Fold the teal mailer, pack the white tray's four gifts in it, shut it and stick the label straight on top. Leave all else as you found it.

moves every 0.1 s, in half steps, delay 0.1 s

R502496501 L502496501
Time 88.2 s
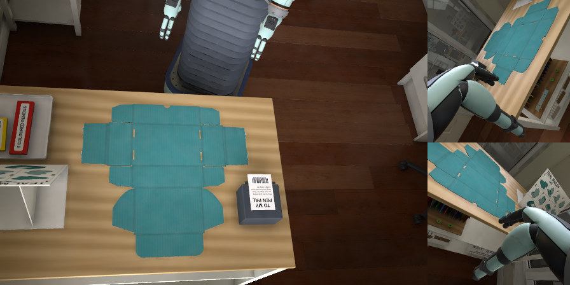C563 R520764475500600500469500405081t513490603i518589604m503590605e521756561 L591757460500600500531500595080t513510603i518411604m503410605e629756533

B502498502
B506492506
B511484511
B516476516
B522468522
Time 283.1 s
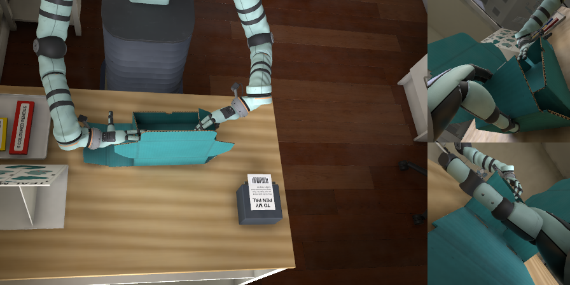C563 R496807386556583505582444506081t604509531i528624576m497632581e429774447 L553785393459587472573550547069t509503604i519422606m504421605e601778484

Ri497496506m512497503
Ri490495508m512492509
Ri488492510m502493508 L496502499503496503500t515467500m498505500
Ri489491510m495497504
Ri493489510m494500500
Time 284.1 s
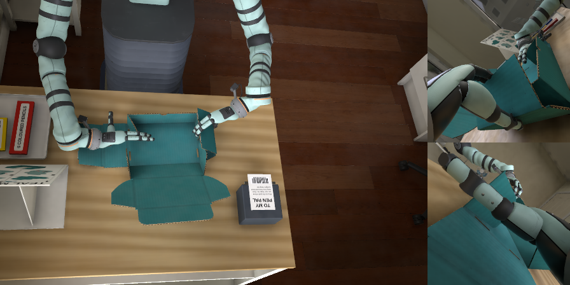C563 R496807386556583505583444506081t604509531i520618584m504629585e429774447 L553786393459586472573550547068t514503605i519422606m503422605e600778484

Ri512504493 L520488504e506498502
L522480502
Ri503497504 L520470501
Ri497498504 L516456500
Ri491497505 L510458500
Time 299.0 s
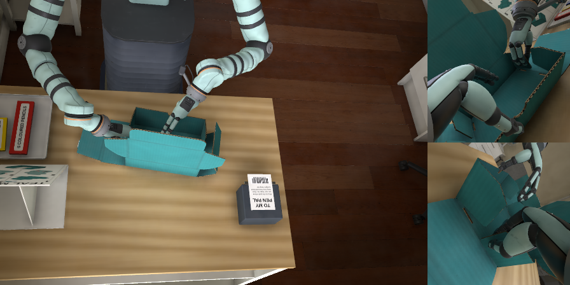C563 R494798381522595478597480510000t513534603i516543604m505543605e420769444 L526788398473595485541526588080t513508603i518411604m503411605e598775474

R498504506480506499500 L499496502t500498500
R498502506483506499500
R500502503490502500500
hold
hold
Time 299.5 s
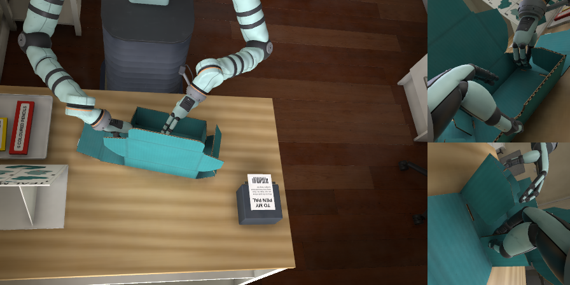C563 R494799382522591464597480509000t513534603i516543604m505543605e418773450 L526788398473595485541526588080t513506603i518411604m503411605e598775474

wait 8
Lt501499500
hold
hold
hold
hold
hold
hold
Lt500499501
hold
Rt506523489i500484492
hold
hold
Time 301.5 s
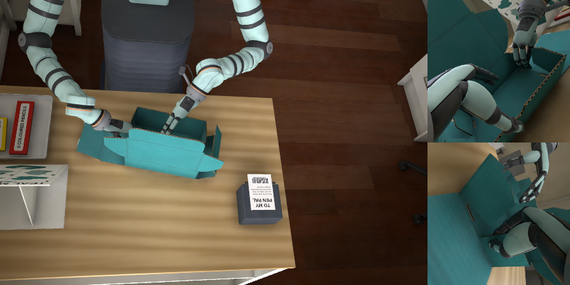C563 R494799382522591464597480509000t514534603i517543604m505543605e418773450 L526788398473595485541526588080t514506604i518411604m503411605e598775474

Ri499485492 Lt499499500
hold
hold
Lt500499500
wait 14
Lt501499500
hold
Lt501500500
hold
hold
Lt500499500
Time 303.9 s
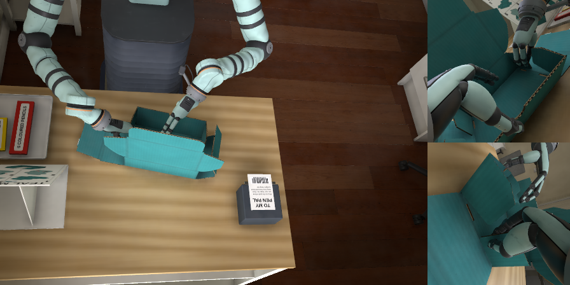C563 R494799382522591464597480509000t514533603i518543604m505543605e418773450 L526788398473595485541526588080t514507603i518411604m503411605e598775474

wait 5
Lt499499500
hold
hold
R499502502506508499500 L502494538497506497500
R499502502511516499500 L504492571495512493500
R500502500513518500500 L502494564493520489500t500503501
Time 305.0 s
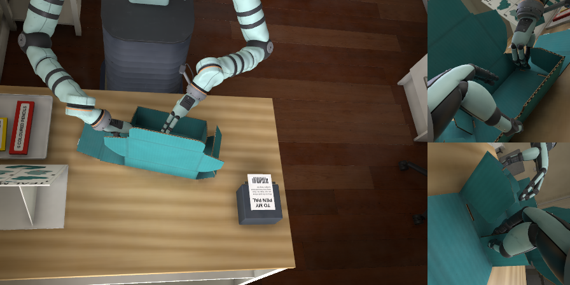C563 R494799382522591465598479507000t514534603i518543604m505543605e418773450 L526787401473595484542526587080t513506603i518411604m503411605e600775476

R500502500513518500500i499486493m499487492 L497498542490528487500t500504500
R498502499513518500500 L493500528489530485500t500504500
R498504499511516499500 L491500526489530485500
R498504499508510499500 L491500526490530484500e516484493
Ri499485492m500488493 L491500526490530484500
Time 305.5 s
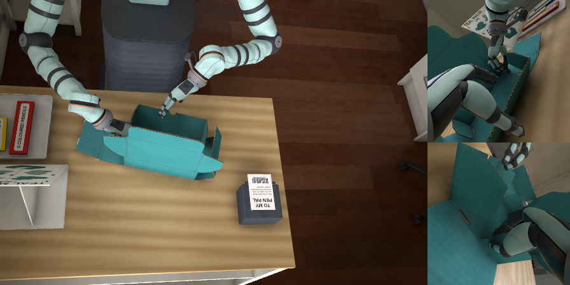C563 R494799382517594472597479489000t513533603i517543604m505543605e419773450 L526787413481596480565528571080t513511603i518411604m503411605e607772479

L491500526489530485500
Ri499486493 L493500528489530485500
Ri498489495m501490495 L491502526489530485500
L490506525489530485500
Rm502492496 L485514521489530485500
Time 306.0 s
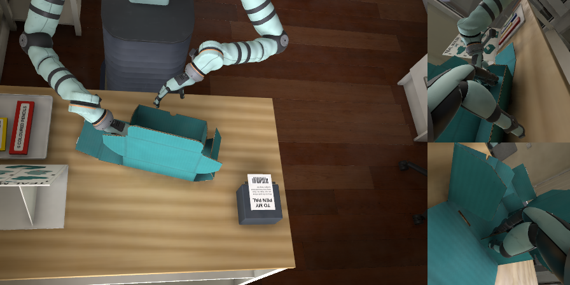C563 R494799382517595473597479487000t513533603i519543604m502543605e419773450 L524788420489596474586523546080t513511603i518411604m503411605e611767477

Ri495493496m503493496 L480524518490528487500
Ri495494497m502492495 L477534512492524488500
Ri495490496m502489494 L475536508493518489500
R499500502t505520490i497484492m502487493 L485522506497510495500
Rm501485492
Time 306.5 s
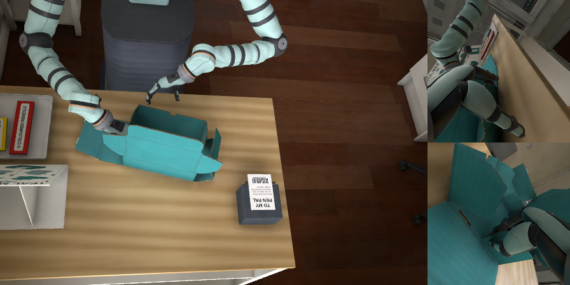C563 R494799381517595473597479487000t514536603i518545605m506545606e419773450 L518797424494594467597514521080t513511603i518411604m503411605e608768473

Ri498483491m499483490
Rm502487493 L500496500
L497498497
Rt506522489i498485493m502489494 L490502484
Ri498486493m503491496 L483504470
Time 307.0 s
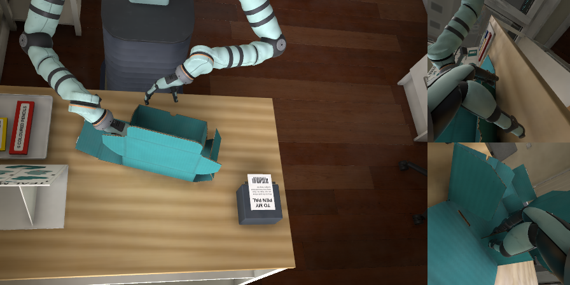C563 R494799382517595473597479487000t513534603i518544605m501544605e419773450 L518797423493594467597514520080t513511603i518411604m503411605e608768473

L485496474
Ri498484492m503490494 L493488484
L496484486
Rm502488493 L497482485m500499500
Rt505521489i497486493m501487492 L498482483
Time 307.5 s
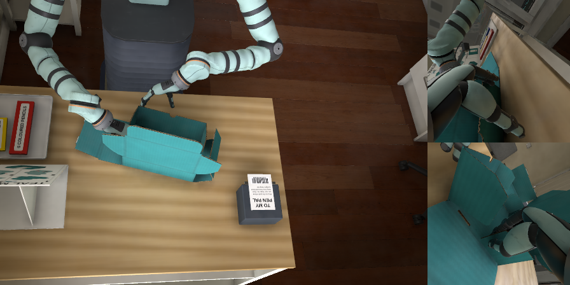C563 R494799381517595473597479487000t514534603i519544605m504544605e419773450 L515796417493594467597514520080t513511603i518411604m504411605e605767468

L498486483
Rm503490495 L497488482
L496490483m499499500
L497492487m499498500
Rt505521490i498485492m503489494 L498494490e492502494
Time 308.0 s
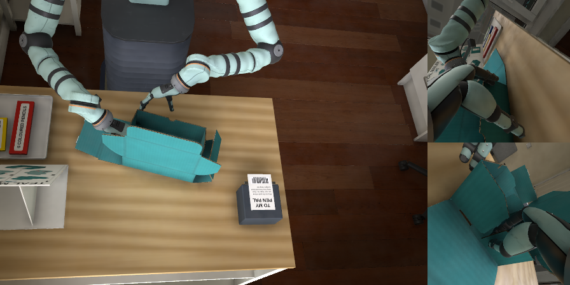C563 R494799382517595473597479487000t513534603i518544605m501544605e419773450 L515793412493594467597514520080t513511603i518411604m504411605e604764463

L499496492m498498500e493504496
Ri498484492m502488493 L498496493
Rm501487492 L498496496500498500500
Rm500486491
Ri498485492m499485490 L500498500
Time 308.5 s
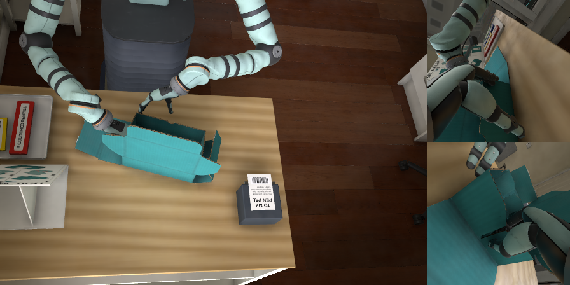C563 R494799381517595473597479487000t514534603i518544605m506544605e419773450 L514793410494594467597514521080t513511603i518411604m504411606e603765462

Lm497498500
Rm501487492 Lm497497500
Ri498486493m501488493 L500496500
Lm497497499
R499502504497504500500 Lm497497499
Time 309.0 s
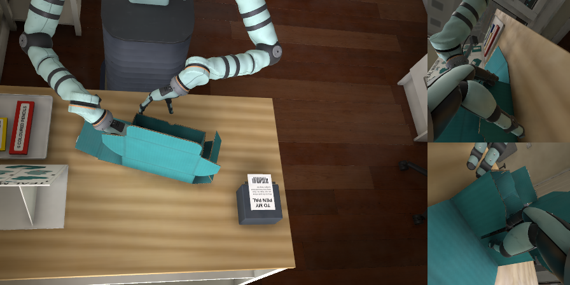C563 R494799381517595473597479487000t513534603i517543605m504544605e419773450 L514793410494594467597514521080t513511603i518411604m504411606e603764462

R501502506489512504500i499484491m500486491
R501502506482518503500
R501502506479514503500 Lm497496499
R501500506481506505500t506522489i498486493m502488493 Lm498496499
hold
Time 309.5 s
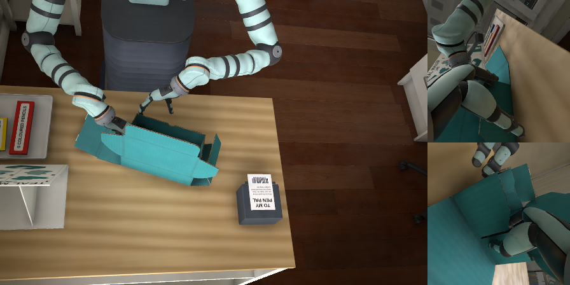C563 R494799382511591461596479480000t513534603i519543604m502543605e419777455 L514793410494594467597514521080t513511603i518411604m503411606e603764462

hold
R502502504492508501500m503490494
R501502506486514504500
R501500506490510502500 Lm499497499
hold
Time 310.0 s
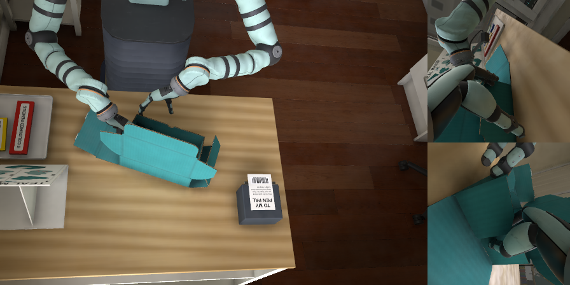C563 R494799382506587451595480475000t513534603i518543605m501544605e421781460 L514793410494594467597514521080t513511603i518411604m503410605e603764462

Rm503489493
Lm499497499
R500500503497500500500t505521490m501486492
R502502504491498498500m498484490
R501504506484496497500
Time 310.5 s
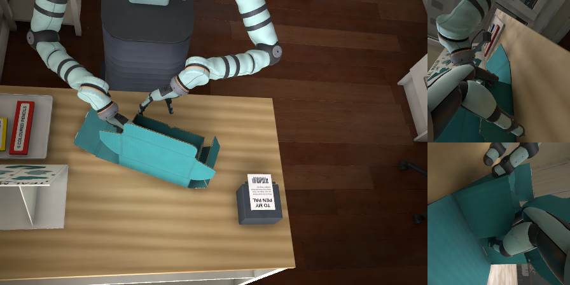C563 R493799382506586449595479475000t514534603i519543605m507544605e421781461 L514793410494594467597514521080t513511603i518411604m503410605e603764462

R501506506481500498500m500486491
R499506504483502496500
R499506504490502497500
Rm502487492
hold
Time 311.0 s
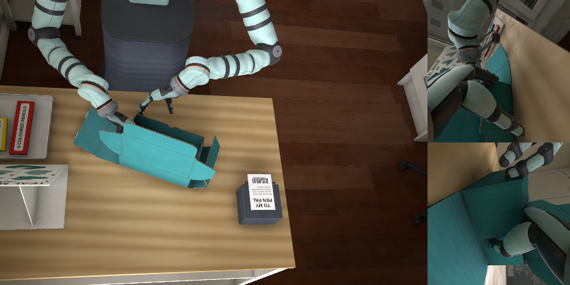C563 R494800382508578438594473479000t512534603i518543604m502544606e421783466 L514793410494594467597514521080t513511603i518411604m503410605e603764462

hold
L521492525505494504500t500495501i500505501m500506500
Rm502486491 L543484546508488509500t500489501i500511501m500512500
L553482530511482515500t500488501i500512501m500513501
L557486503514476517500t500495500i500503500m500501500
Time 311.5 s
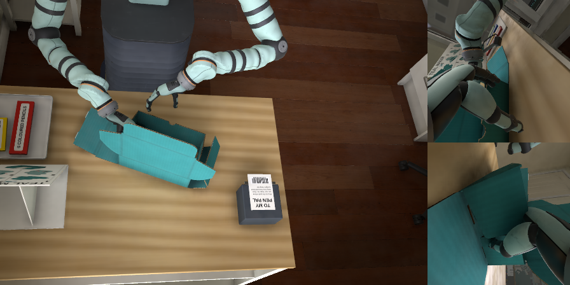C563 R494800382509578438594473479000t512534603i518543604m503544606e421783467 L520791415491595470595518527071t513503605i518419606m503418605e608764467

L559488489516474518500t500491500i500505500m500503500
L559486489518476520500t500498500i500501500
L559486489518476520500t500497500i500504500m500505500
L559486489516474518500t500496500m500501500
L559486489516474518500t500483499i500510500m500504500e526484537
